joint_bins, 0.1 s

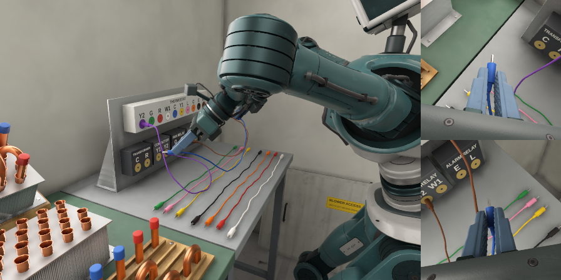R joints 117 32 -117 122 -117 87 -62, 485 -171 1031, 62 -32 -72, -46 -89 0, 11. L joints 119 55 -121 129 -126 83 -76, 477 274 1028, 62 32 -71, 44 -90 -1, 10. Torso joints 392. Base. Camera 118 815 1253, 42 -86 -30, -89 -45 2

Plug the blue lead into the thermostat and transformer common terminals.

128 118 133 118 131 125 120 0 130 131 128 130 128 124 121 0 127 128 128 128
